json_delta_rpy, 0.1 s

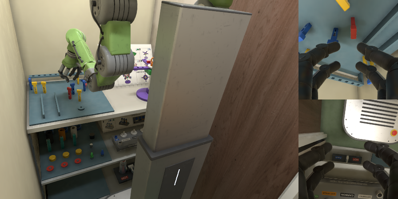R 215 -185 665, -21 0 -98, -17 99 3, 50, tips 18 -33 147, 18 33 147, -18 33 147, -18 -33 147. L 539 290 984, 28 16 -95, -50 87 0, 26, tips 19 21 146, 18 -21 147, -18 -21 146, -18 21 147. Base. Camera -535 403 1469, 74 -46 -49, -46 -88 13

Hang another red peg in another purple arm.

{"left": {"position": {"x": -0.1, "y": 3.6, "z": -8.4}, "rotation": {"roll": 0.0, "pitch": 0.1, "yaw": 0.7}, "grip": 0.21}}
